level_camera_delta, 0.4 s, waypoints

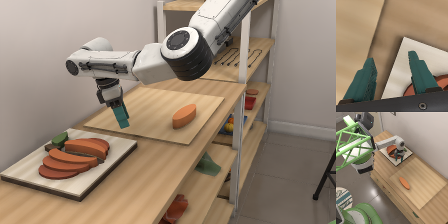R -147 455 1011, 27 96 4, 11 1 -99, 49. Base. Camera 540, -1 39 92, 100 2 0

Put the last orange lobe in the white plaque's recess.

R599494574512445468519 B500500500
